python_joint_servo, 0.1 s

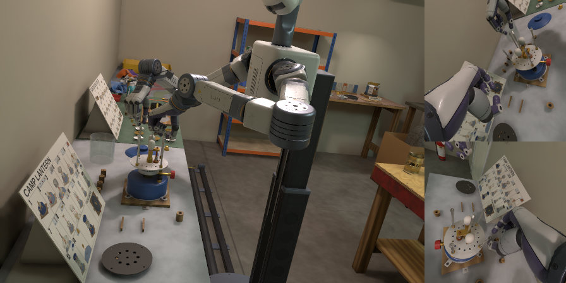R joints 45 27 -41 102 66 -81 0, 520 -43 1101, -17 12 -98, 58 82 0, 8, tips 15 30 124, 16 61 125, 6 44 74, -10 40 66, -21 39 59. L joints 63 73 -67 129 76 -56 10, 445 216 1133, 0 1 -100, -71 71 0, 6, tips 18 -32 106, 18 -62 108, 7 -43 74, -10 -40 66, -22 -39 60. Torso joints 862. Base. Camera 513 1326 1538, -19 -92 -33, -98 14 15
right.servo_j([0.787, 0.468, -0.714, 1.784, 1.147, -1.407, -0.004])
right.gripper.move(0.008)
right.move_thumb(0.015, 0.030, 0.124)
right.move_index(0.016, 0.061, 0.125)
right.move_middle(0.006, 0.044, 0.074)
right.move_ring(-0.010, 0.040, 0.066)
right.move_little(-0.021, 0.039, 0.059)
left.servo_j([1.106, 1.279, -1.172, 2.246, 1.327, -0.981, 0.180])
left.gripper.move(0.006)
left.move_thumb(0.018, -0.032, 0.106)
left.move_index(0.018, -0.062, 0.108)
left.move_middle(0.007, -0.043, 0.074)
left.move_ring(-0.010, -0.040, 0.066)
left.move_little(-0.022, -0.039, 0.060)
torso.move(0.862)
base.move(0.000, 0.000, 0.000)

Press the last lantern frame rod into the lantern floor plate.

right.servo_j([0.767, 0.469, -0.720, 1.776, 1.137, -1.387, -0.019])
right.gripper.move(0.007)
right.move_thumb(0.015, 0.032, 0.124)
right.move_index(0.015, 0.063, 0.125)
right.move_middle(0.006, 0.044, 0.075)
left.move_thumb(0.018, -0.031, 0.106)
left.move_middle(0.006, -0.043, 0.074)
left.move_ring(-0.010, -0.040, 0.065)
left.move_little(-0.021, -0.039, 0.060)
